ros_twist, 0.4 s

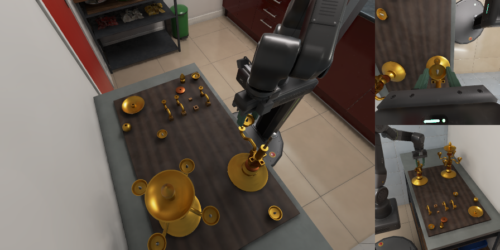R 408 252 1112, 0 1 -100, -100 -5 0, 42. Base. Camera 686 476 1581, -18 -51 -84, -92 40 -4

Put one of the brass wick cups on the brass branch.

twist: {linear: {x: 0.002, y: -0.013, z: -0.057}, angular: {x: 0.05, y: 0.01, z: 0.00}}
gripper: {position: 0.033}
cmd_vel: {linear: {x: 0.000, y: 0.000}, angular: {z: 0.000}}
